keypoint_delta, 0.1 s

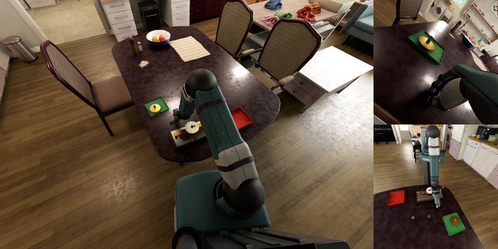R -65 849 584, 1 100 -1, -38 1 93, 6, tips 15 36 124, 24 58 125, 7 57 125. Base. Camera 863, 0 84 54, 100 0 0

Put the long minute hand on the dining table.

R500501500498500504502500496t500499500i500501500m500501500 B500500500
